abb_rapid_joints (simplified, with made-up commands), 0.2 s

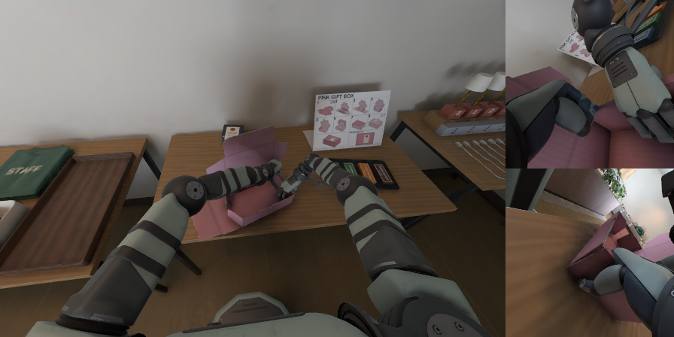R joints 78 19 34 31 -9 -76 -122, 538 -210 816, -3 9 -100, -37 92 9, 5, tips 13 30 104, 17 48 104, 4 48 105, -11 49 102. L joints 88 -16 43 49 6 11 -47, 615 -178 892, 25 -22 -94, -73 60 -33, 0, tips 18 -37 68, 14 -42 105, 5 -37 63, -8 -34 56. Torso joints 788. Base. Camera 125 -10 1518, 65 -7 -76, -11 -99 0
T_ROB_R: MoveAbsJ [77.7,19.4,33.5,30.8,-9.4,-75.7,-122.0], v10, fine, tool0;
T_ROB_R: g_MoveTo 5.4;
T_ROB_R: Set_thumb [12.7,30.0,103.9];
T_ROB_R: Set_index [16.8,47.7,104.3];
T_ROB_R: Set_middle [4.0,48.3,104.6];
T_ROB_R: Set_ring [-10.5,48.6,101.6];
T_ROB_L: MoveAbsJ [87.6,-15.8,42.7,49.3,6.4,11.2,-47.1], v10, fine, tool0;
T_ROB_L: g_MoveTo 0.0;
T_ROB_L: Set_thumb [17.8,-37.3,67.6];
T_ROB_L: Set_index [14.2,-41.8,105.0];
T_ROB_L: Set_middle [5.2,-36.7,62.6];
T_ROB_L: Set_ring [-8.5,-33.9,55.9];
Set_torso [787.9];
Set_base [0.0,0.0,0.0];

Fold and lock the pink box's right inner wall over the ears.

T_ROB_R: MoveAbsJ [76.5,19.1,33.9,29.9,-9.2,-76.1,-122.0], v30, fine, tool0;
T_ROB_R: g_MoveTo 0.2;
T_ROB_R: Set_thumb [13.5,40.6,100.6];
T_ROB_R: Set_index [17.5,43.8,102.5];
T_ROB_R: Set_middle [4.0,47.4,103.5];
T_ROB_R: Set_ring [-10.2,48.8,101.1];
T_ROB_L: MoveAbsJ [91.6,-13.7,43.7,55.8,8.0,12.7,-45.7], v150, fine, tool0;
T_ROB_L: Set_thumb [17.8,-37.5,68.1];
T_ROB_L: Set_index [14.0,-39.7,104.3];
T_ROB_L: Set_middle [5.2,-36.7,62.5];
T_ROB_L: Set_ring [-8.1,-34.1,55.9];
Set_base [0.1,0.1,0.0];
